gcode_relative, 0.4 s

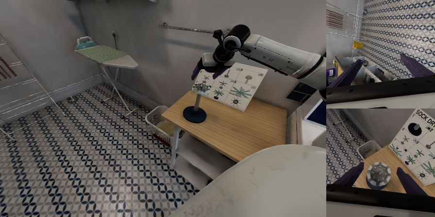R 526 -534 190, 53 -26 -81, -44 -90 0, 108. L 382 538 209, 68 20 -71, -51 -56 -65, 128. Base. Camera 141 -43 483, 64 -39 -67, -52 -85 0

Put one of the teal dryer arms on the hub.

T1 G91 G1 X0.3 Y-0.4 Z7.9 A0.1 B0.0 C0.0 S34.2
